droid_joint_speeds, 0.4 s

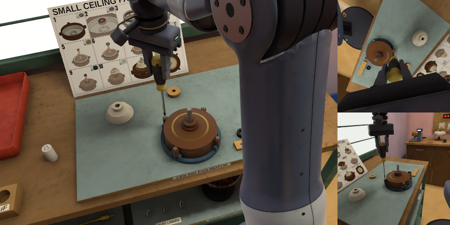R joints 6 25 76 0 79 57, 510 -44 241, 1 0 -100, 88 47 1, 33. Torso joints 436. Base. Camera 22 190 674, 61 -31 -73, -53 -84 -8

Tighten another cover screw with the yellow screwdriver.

[0.01, 0.00, 0.00, 0.00, 0.01, -2.22, 0.78, 0.000, 0.000, 0.000, 0.000]
